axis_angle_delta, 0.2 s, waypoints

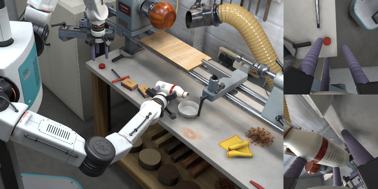R 657 306 65, 35 91 -21, 5 -24 -97, 81. L 292 536 83, 0 1 -100, -61 -79 -1, 62. Camera 589 -1124 1182, -3 78 -63, 100 7 3

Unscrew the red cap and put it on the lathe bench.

right position: 0.0 0.0 0.1; rotation: -0.82 -0.32 -0.48 0.1; gripper: 7.6
left position: -1.5 -2.2 3.9; rotation: -0.87 0.46 -0.19 0.3; gripper: 6.7
